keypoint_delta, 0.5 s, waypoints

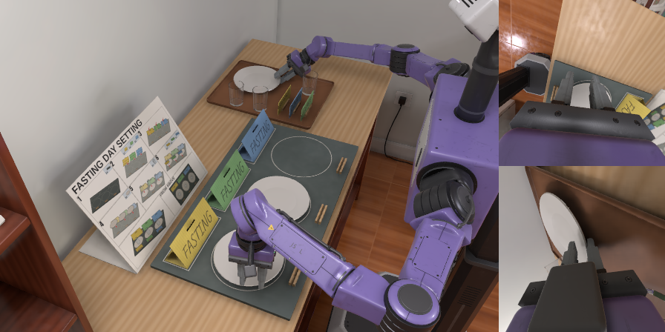R 123 1065 1625, -74 67 3, 67 74 -2, 22. L 8 931 601, 1 99 -11, -97 3 24, 32. Base. Camera 1094, 0 69 72, 100 0 0

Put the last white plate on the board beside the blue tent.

R503475500512512500482480501 L500500500
